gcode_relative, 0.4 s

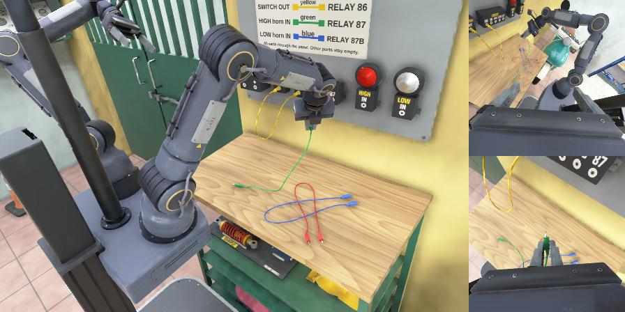R 559 -285 278, 37 34 -87, 67 -74 0, 11. L 296 175 566, 3 -82 -58, -85 -32 41, 110. Base. Camera -221 -779 783, 56 63 -54, 68 -72 -13

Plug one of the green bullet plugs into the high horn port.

T1 G91 G1 X35.1 Y-39.2 Z16.3 A-0.2 B-0.1 C-16.6 S0.0
